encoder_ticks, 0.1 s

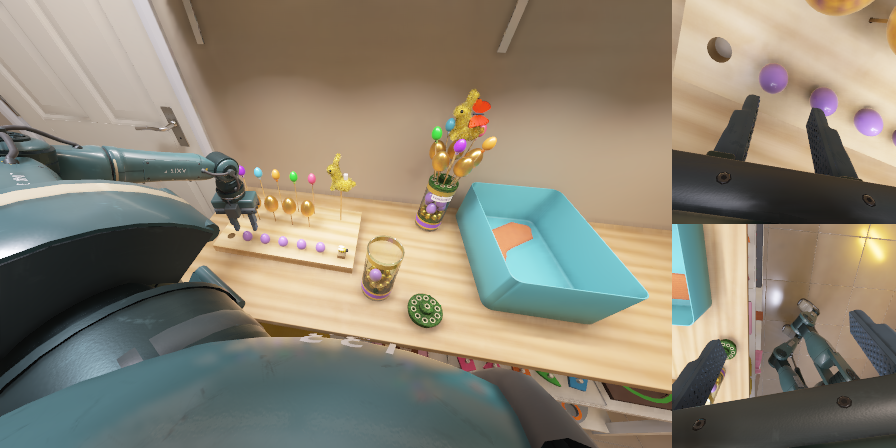R joints 153 57 -132 90 -60 106 -111, 409 -377 484, -1 0 -100, -70 -72 1, 110. L joints 83 95 -110 96 -92 64 -141, 307 558 100, 0 0 -100, 62 -78 -1, 43. Torso joints 433. Base. Head 37 46. Camera 94 49 602, 56 42 -72, 60 -80 0
3794,2698,547,3072,1368,3249,785,110,2993,3133,800,3135,997,2772,446,43,433,0,0,2048,2470,2570

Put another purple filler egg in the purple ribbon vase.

3793,2699,547,3073,1367,3247,785,110,2997,3128,770,3102,1010,2743,425,43,435,0,0,2048,2469,2570
